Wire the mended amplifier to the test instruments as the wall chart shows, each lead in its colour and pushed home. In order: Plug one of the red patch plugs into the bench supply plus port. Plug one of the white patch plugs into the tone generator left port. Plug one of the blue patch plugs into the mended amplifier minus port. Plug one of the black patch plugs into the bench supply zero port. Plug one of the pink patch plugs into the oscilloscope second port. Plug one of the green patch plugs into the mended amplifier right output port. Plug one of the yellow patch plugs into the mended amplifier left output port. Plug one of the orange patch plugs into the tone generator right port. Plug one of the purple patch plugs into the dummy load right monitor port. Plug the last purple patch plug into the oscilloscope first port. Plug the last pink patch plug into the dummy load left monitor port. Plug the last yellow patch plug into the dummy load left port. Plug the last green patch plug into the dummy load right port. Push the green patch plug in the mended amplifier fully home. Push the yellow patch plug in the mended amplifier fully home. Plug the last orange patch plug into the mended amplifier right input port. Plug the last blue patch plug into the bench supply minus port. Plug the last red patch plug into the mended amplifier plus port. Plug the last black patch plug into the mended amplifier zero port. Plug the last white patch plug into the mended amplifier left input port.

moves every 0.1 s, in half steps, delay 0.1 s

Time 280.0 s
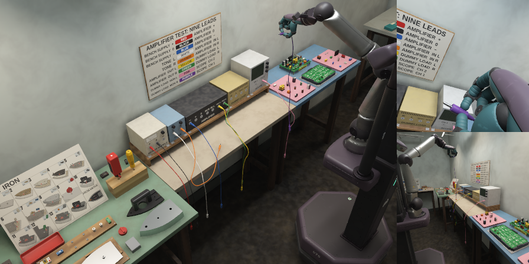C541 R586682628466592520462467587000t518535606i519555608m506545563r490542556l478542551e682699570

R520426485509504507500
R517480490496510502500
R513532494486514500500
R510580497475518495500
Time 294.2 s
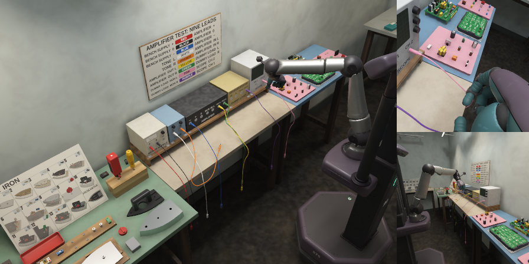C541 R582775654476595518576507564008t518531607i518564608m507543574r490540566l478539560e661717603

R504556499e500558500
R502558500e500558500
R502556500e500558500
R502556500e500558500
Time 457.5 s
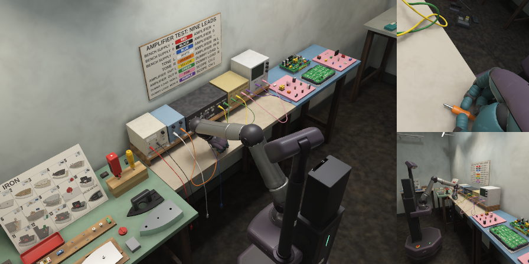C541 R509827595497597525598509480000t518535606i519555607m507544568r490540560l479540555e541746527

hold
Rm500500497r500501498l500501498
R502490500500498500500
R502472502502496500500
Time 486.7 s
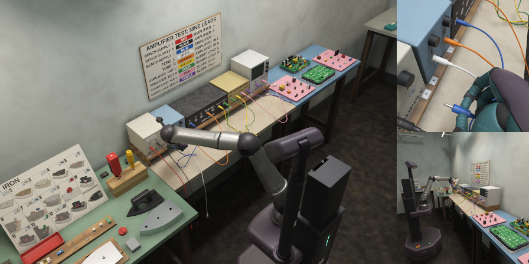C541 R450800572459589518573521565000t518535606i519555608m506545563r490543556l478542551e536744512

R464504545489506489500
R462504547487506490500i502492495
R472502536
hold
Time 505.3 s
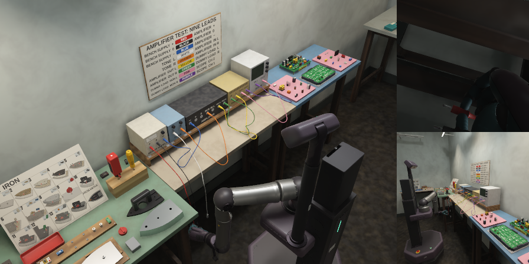C541 R470916532485543589401487490000t518535606i519555608m507545563r490542556l478541551e511805498

R539480475456530506500
R540472479456528506500
R540460485456528506500
R541444493456528506500e524410561
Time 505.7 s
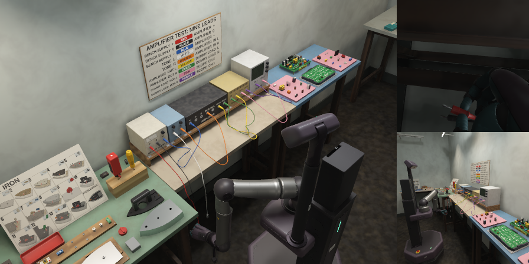C541 R476913528497563578402484509000t518535606i519555608m507545562r490543556l478541551e512795504

R540430501456530506500e534398572
R541420507456530506500
R541414509456528506500
R544412510458528505500
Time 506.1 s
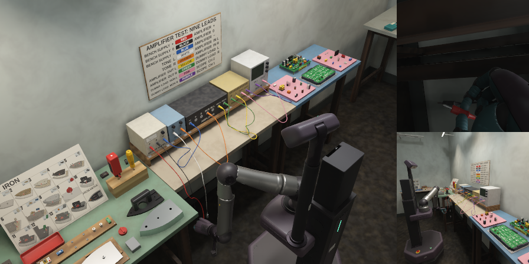C541 R483904527505579561405485528000t518535606i519555608m507545562r490543556l478541551e518778516

R544410512458528505500
R542404513460528505500
R538396513460526505500
R534384514464524503500
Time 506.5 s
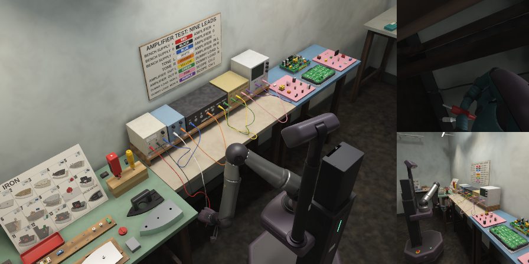C541 R489892528510590543410490542000t518535606i519555608m507545562r490543556l478541551e528765523

R530374514466520502500
R526364513470520504500
R524356513472518504500
R522354513472518504500
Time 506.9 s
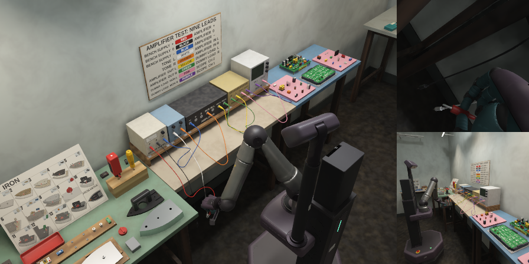C541 R494874530512596524416497554000t518535606i519555608m507545562r490543556l478541551e548747529

R522352513472516504500
R522352515474516503500
R522350513474516503500
R520354516474518503500
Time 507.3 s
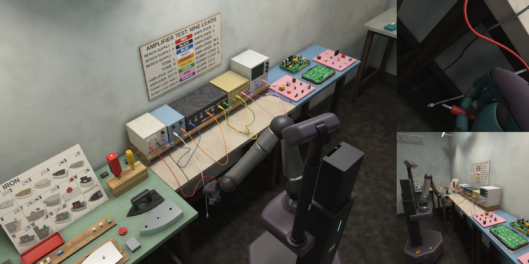C541 R497851531512599508422504562000t518535606i519555608m507545562r490543556l478541551e575735525

R518358516474522503500
R514364518474526505500
R513370523474530505500
R510376527474534505500
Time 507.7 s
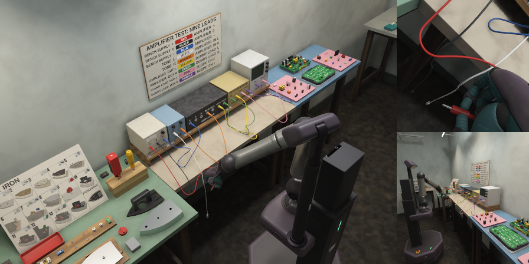C541 R500826534509599492431512571000t518535606i519555608m507545562r490543556l478541551e597731513

R508384531475540507500
R506388533477544507500
R505390536477546507500
R505394538479546507500
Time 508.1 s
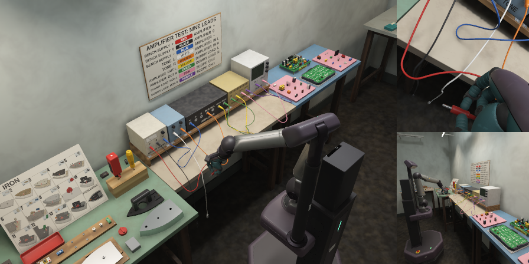C541 R501810537503598480444519581000t518535606i519555608m507545562r490543556l478541551e601732509

R505398540479546507500
R506408544481548507500
R506422548482548504500
R505440554484548504500
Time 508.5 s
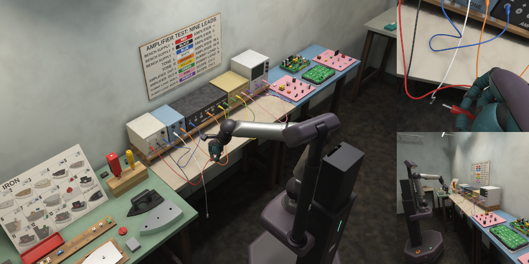C541 R501794543493595469465527590000t518535606i519555608m507545562r490543556l478541551e601732508

R506458560486550504500
R506472564488550502500
R507480568490552501500
R507486570490552501500
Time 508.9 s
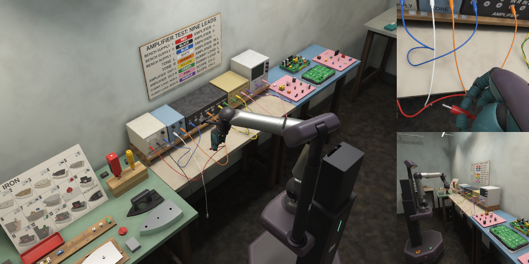C541 R501786552482592465489534593000t518535606i519555608m507545562r490543556l478541551e598731511

R507488570492552501500
R507488570492550501500
R507488570492550501500
R505492570492550501500
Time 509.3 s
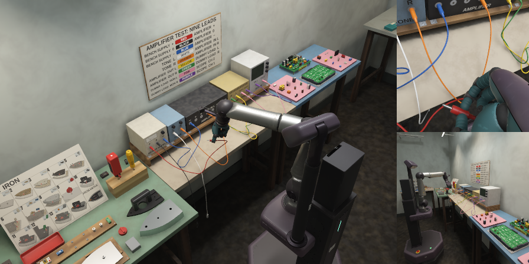C541 R501784562472590467515538591000t518535606i519555608m507545562r490543556l478541551e594731516

R503498572496550502500
R498508575502548502500
R492518580508546503500
R485532587514542502500
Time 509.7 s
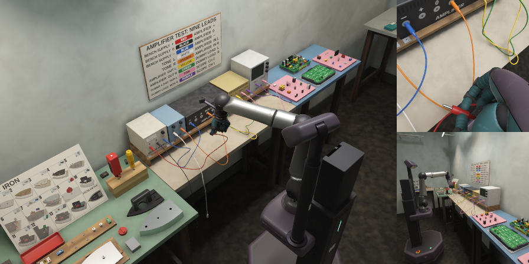C541 R501783574463589473538541583000t518535606i519555608m507545562r490543556l478541551e589732522

R480542591520540501500
R474550594526540501500
R472554594528540500500
R470558595530538500500e444522554
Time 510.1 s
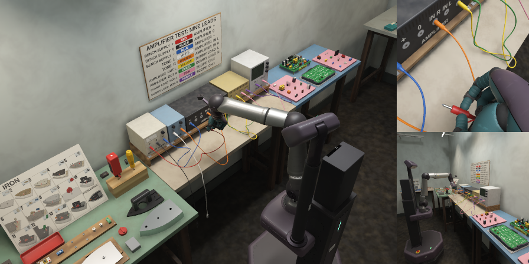C541 R497790591458590493558533574000t518535606i519555608m507545562r490543556l478541551e581734530

R470558595530538500500
R476548580526532501500
R485530552
R495514525
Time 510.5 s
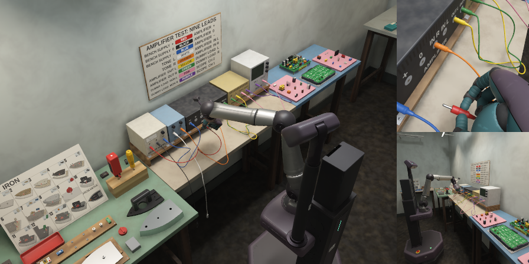C541 R492798604459590512571523567000t518535606i519555608m507545562r490543556l478541551e574737537

hold
hold
hold
hold
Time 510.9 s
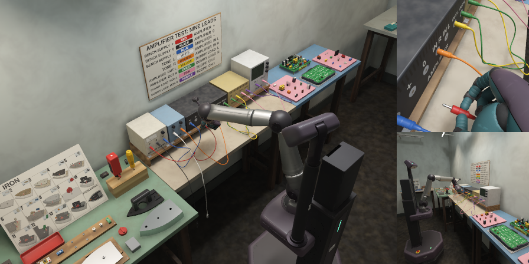C541 R491800608459590518574521565000t518535606i519555608m507545562r490543556l478541551e571738538

hold
hold
R504498499
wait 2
R490500515496502497500t501507497i502491494
R476500531491504491500
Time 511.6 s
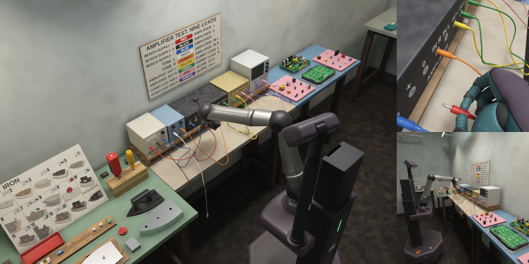C541 R491800608459590518573521565000t518535606i519555608m507545562r490543556l478541551e572738538

R466502545486504488500
R464502547484504488500
R474500536
R486500520493502495500
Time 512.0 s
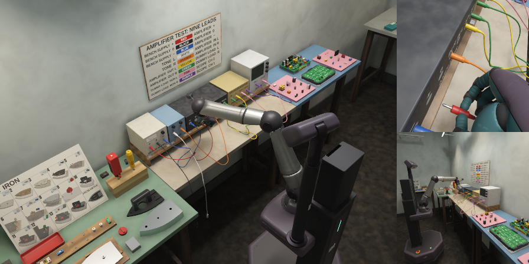C541 R486801614465593512576521561000t518535606i519554608m507545562r490543556l478541551e564743545

hold
hold
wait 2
R499496504
R493496509
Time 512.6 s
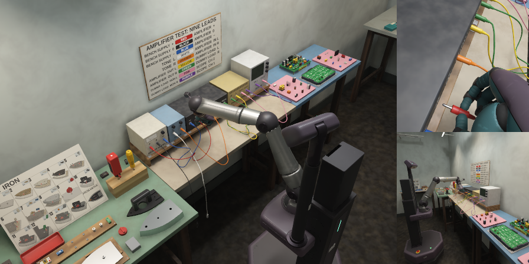C541 R485801615467594511577520561000t518535606i519554608m507545562r490543556l478541551e560746548

R492496513
R492496513
R495496509
hold
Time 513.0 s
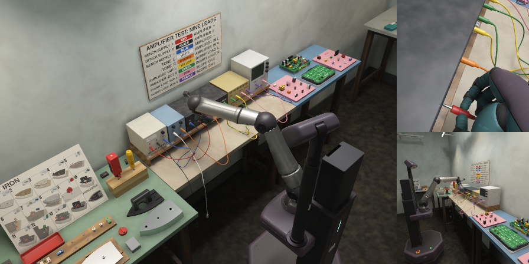C541 R484800617467594510577520561000t517535606i519554608m507545562r490543556l478541551e558748549

R499498504
hold
hold
R505496495500498502500
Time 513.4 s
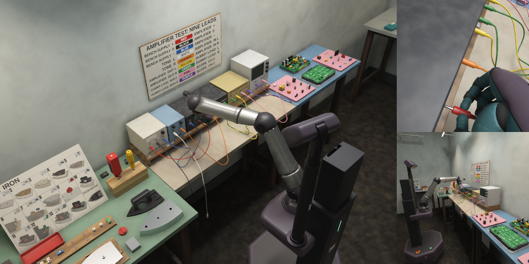C541 R484800617467594511577520561000t517535606i519554608m507545562r490543556l478541551e558748549

R510494487
R510494487
hold
hold
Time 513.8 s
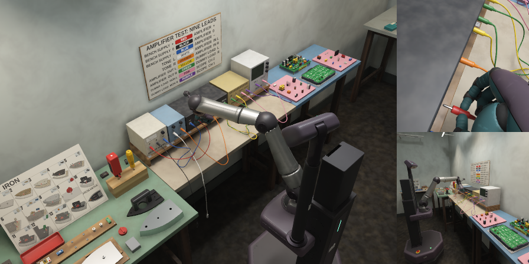C541 R484800616466593510576521561000t517535606i519554608m507545562r490543556l478541551e559747548

R504498498
hold
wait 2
R501498504
R497496508
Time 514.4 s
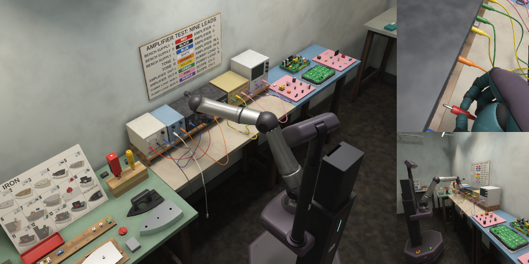C541 R484800616466593510576521561000t517535606i519554608m507545562r490543556l478541551e560746548

R494496513
R493496511
R495496509
hold
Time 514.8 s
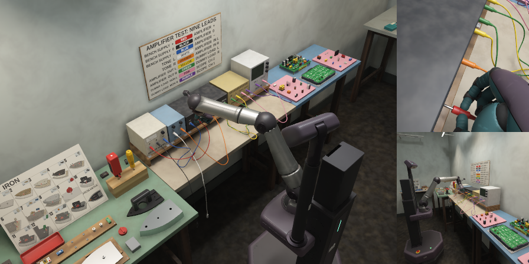C541 R483799617466594510576521561000t517535606i519554608m507545562r490543556l478541551e558748549

R499498504
hold
hold
R507506495
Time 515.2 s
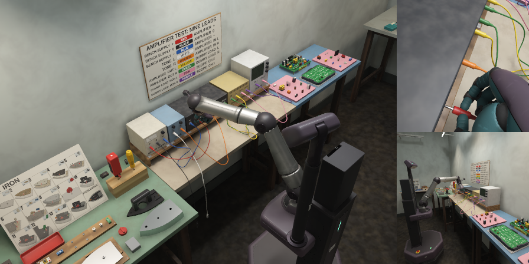C541 R483799617466594510576521561000t516535606i519554608m507545562r490543556l478541551e558748549

R513512490
R515512490
R511508493
R507502495
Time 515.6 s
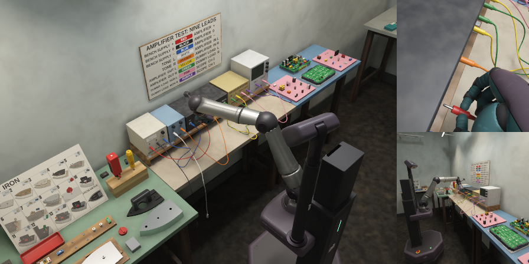C541 R484801616466593510576521561000t517535606i519554608m507545562r490543556l478541551e559747548

hold
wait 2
R498500502
R495500507
R491500511
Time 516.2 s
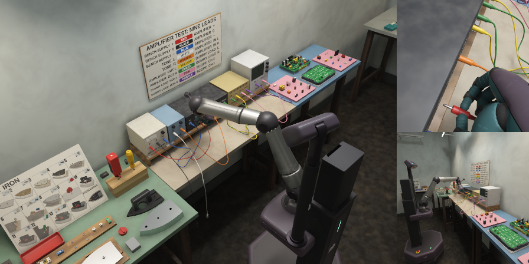C541 R485801616466593510576521561000t517535606i519554608m507545562r490543556l478541551e560746548

R493498511
R495498509
hold
hold
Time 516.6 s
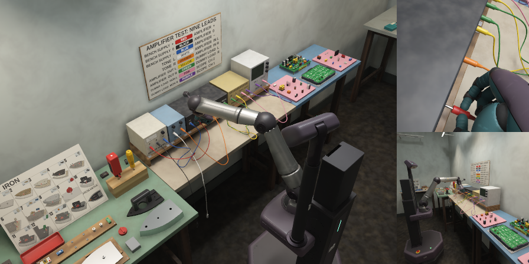C541 R483801618466594510576521561000t517535606i519554608m507545562r490543556l478541551e558748549

R502498502
hold
hold
R497494504t504513494i503487492m500500501r499500501l500500501
R493490507t504519489i504482487
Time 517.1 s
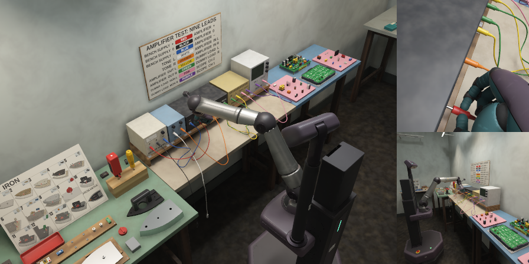C541 R483801618466593510576521561000t517535606i519554608m507545562r490543556l478541551e558748549

R489490509
R487492512t504520489i505481486r500501499
R487494512l501500499
R486494514m500500499
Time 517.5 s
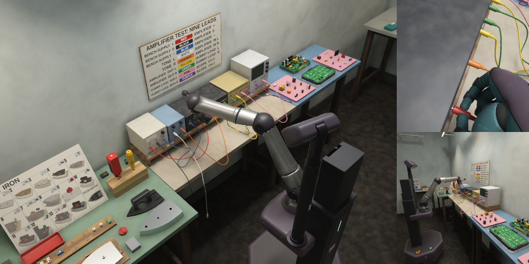C541 R482800618466594510576521561000t517536606i519554608m507545563r490543556l478541551e556749550

R486496514
R488496514t505520487i505480485
R487496512
R487496508
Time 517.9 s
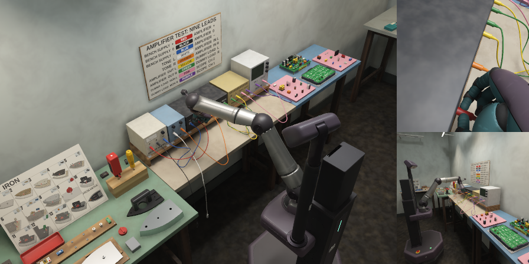C541 R481800620466594510577521561000t515536606i519555609m507545562r490543556l478541551e555751551

R487498506
R489498506
R491500507
R493500509
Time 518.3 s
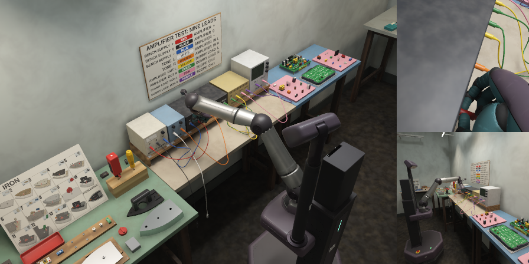C541 R480800620466594511577521561000t515537605i518555609m507545562r490543556l478541551e554752551

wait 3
R498498502
R498496502
R494496501
R492494501
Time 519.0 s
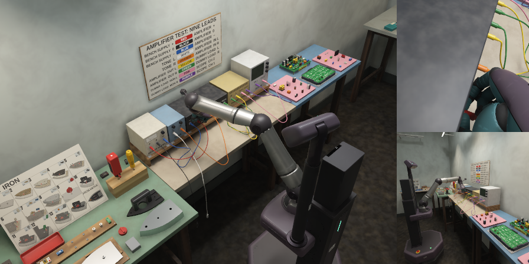C541 R480800621466593510576521561000t515537606i518555609m507545562r490543556l478541551e553752552

R492496501500500500500
R492498501
R494498503
R497500504
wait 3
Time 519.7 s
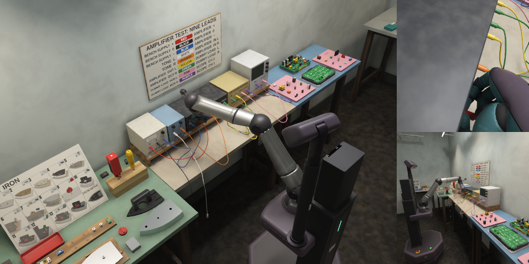C541 R480800621466594511577521561000t515537606i518555609m507545562r490543556l478541551e553752552

R500498502
R502498502
R504498501
Rt504515492i504484489
Rt501505498i501494497
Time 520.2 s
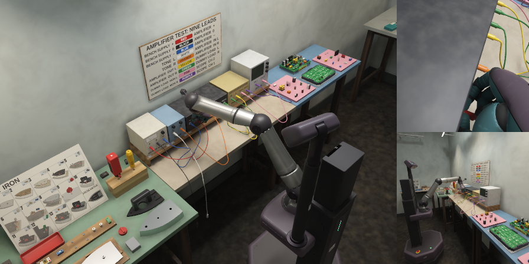C541 R480800621466593511576521561000t515537606i518555609m507545562r490543556l478541551e553752551

Rt500499500i500501500
Rt500497500i500503500
Rt500495501i499505500
Rt501491502i499510499m500499505r500498504l500500503
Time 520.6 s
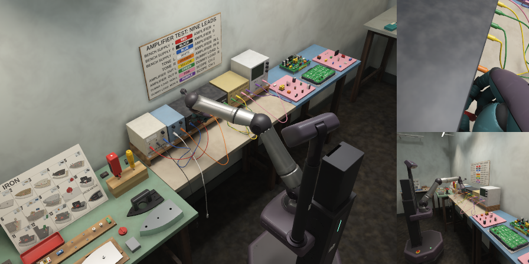C541 R480800621466593511576521561002t515534606i518557609m507545562r490543556l478541551e554752551

Rt502495500i499507498m500499506r500499503l500499503
Rt502500499i500503499m500500507r500498507l501498506
R504498498i500499500m500500506r500499504l500499503
R511492491t501502500i500499500m500500505r500500504
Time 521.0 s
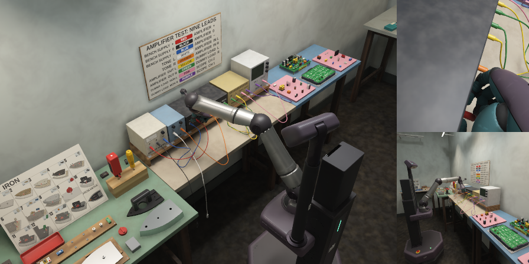C541 R480800621466594510576521561010t517529606i518565608m507544570r490541561l479540556e554752552

R518484482r500500502l500500502
R525474475496498502500r500500502e531478490
R530468468493496505500m500500501r500500502
R536466465485494508500l501500501
